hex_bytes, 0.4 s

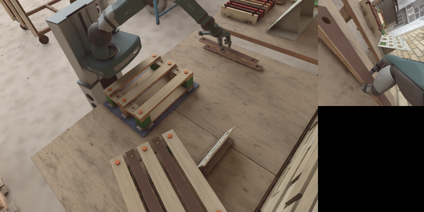R 317 806 1063, 25 93 -28, 76 -1 65, 21, tips 15 22 124, 15 71 125, 7 44 63. Base. Camera 1738, -9 77 63, 99 12 0

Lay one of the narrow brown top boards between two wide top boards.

77141B57C83980189CF0E800800800800800800800800800800800800
